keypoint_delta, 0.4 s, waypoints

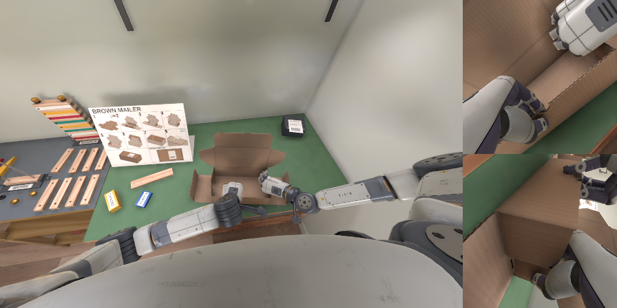R 166 657 330, 1 55 84, -100 -1 1, 0, tips 14 40 123, 21 51 126, 4 51 125, -13 51 121, -28 49 109. L 23 646 227, 1 100 0, -15 0 -99, 0, tips 14 -41 124, 20 -53 125, 1 -51 125, -13 -50 121, -28 -51 109. Base. Head -9 54. Camera 705, 0 81 58, 100 0 0

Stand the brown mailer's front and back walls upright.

R503513496504493504504494504t507539476i497472485m501490494r501494497l500500500 L501502502498501499498501499t502461476i499524487m504512493r502508496l500500500 B500500500 E500500
